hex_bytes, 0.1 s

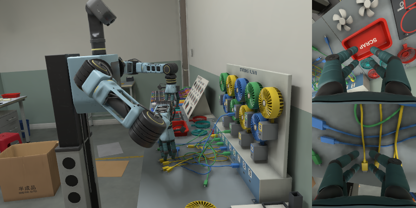R 22 463 1005, 1 100 0, 24 0 -97, 20, tips 18 -18 132, 19 19 131, -19 18 131, -19 -18 131. L 77 325 1383, 0 100 0, 49 0 87, 26, tips 18 21 131, 19 -21 131, -19 -21 131, -19 21 131. Base. Camera 1288, -1 22 98, 100 7 0

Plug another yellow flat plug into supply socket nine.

8077FA8187FD7F080EE8280080D801800800800800800800800800800800800800800800800C55800800800800800800800800800800800800800800800
